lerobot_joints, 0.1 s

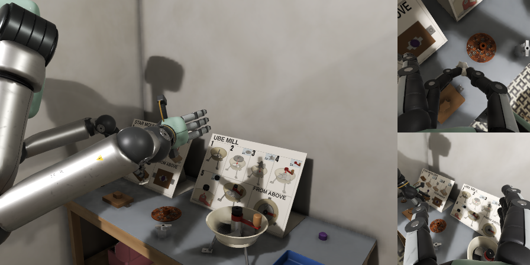R joints -27 18 41 133 -62 12 115, 433 -261 409, 76 64 -7, 64 -72 26, 126, tips 0 -75 145, 23 74 147, 0 74 147, -23 74 147. L joints -4 -5 6 108 -61 -69 110, 501 99 143, 42 -33 -84, -60 -80 2, 4, tips 0 12 145, 23 -88 141, 0 -10 147, -23 -90 139. Torso joints 921. Base. Camera -78 -976 621, 61 75 -25, 78 -63 0
{"right_j1.pos": -26.8, "right_j2.pos": 17.8, "right_j3.pos": 41.1, "right_j4.pos": 133.3, "right_j5.pos": -62.2, "right_j6.pos": 12.1, "right_j7.pos": 115.0, "right_grip.pos": 100, "right_thumb_x.pos": 0.0, "right_thumb_y.pos": -75.3, "right_thumb_z.pos": 145.1, "right_index_x.pos": 23.0, "right_index_y.pos": 73.6, "right_index_z.pos": 146.7, "right_middle_x.pos": 0.0, "right_middle_y.pos": 73.6, "right_middle_z.pos": 146.7, "right_ring_x.pos": -23.0, "right_ring_y.pos": 73.6, "right_ring_z.pos": 146.7, "left_j1.pos": -3.6, "left_j2.pos": -5.2, "left_j3.pos": 6.1, "left_j4.pos": 107.8, "left_j5.pos": -61.4, "left_j6.pos": -69.3, "left_j7.pos": 109.8, "left_grip.pos": 3, "left_thumb_x.pos": 0.0, "left_thumb_y.pos": 12.0, "left_thumb_z.pos": 144.9, "left_index_x.pos": 23.0, "left_index_y.pos": -88.1, "left_index_z.pos": 140.5, "left_middle_x.pos": 0.0, "left_middle_y.pos": -9.6, "left_middle_z.pos": 146.5, "left_ring_x.pos": -23.0, "left_ring_y.pos": -89.8, "left_ring_z.pos": 139.4, "t1.pos": 921.1, "forward.pos": 0.0, "left.pos": 0.0, "turn_left.pos": 0.0}

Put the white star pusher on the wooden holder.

{"right_j1.pos": -26.8, "right_j2.pos": 17.9, "right_j3.pos": 41.1, "right_j4.pos": 133.4, "right_j5.pos": -62.2, "right_j6.pos": 12.0, "right_j7.pos": 115.1, "right_grip.pos": 100, "right_thumb_x.pos": 0.0, "right_thumb_y.pos": -75.3, "right_thumb_z.pos": 145.1, "right_index_x.pos": 23.0, "right_index_y.pos": 73.6, "right_index_z.pos": 146.8, "right_middle_x.pos": 0.0, "right_middle_y.pos": 73.6, "right_middle_z.pos": 146.8, "right_ring_x.pos": -23.0, "right_ring_y.pos": 73.6, "right_ring_z.pos": 146.8, "left_j1.pos": -3.0, "left_j2.pos": -7.2, "left_j3.pos": 8.8, "left_j4.pos": 108.6, "left_j5.pos": -66.3, "left_j6.pos": -69.7, "left_j7.pos": 111.9, "left_grip.pos": 0, "left_thumb_x.pos": 0.0, "left_thumb_y.pos": 7.3, "left_thumb_z.pos": 143.3, "left_index_x.pos": 23.0, "left_index_y.pos": -92.6, "left_index_z.pos": 136.5, "left_middle_x.pos": 0.0, "left_middle_y.pos": -2.0, "left_middle_z.pos": 143.7, "left_ring_x.pos": -23.0, "left_ring_y.pos": -93.6, "left_ring_z.pos": 136.5, "t1.pos": 920.6, "forward.pos": 0.0, "left.pos": 0.0, "turn_left.pos": 0.0}
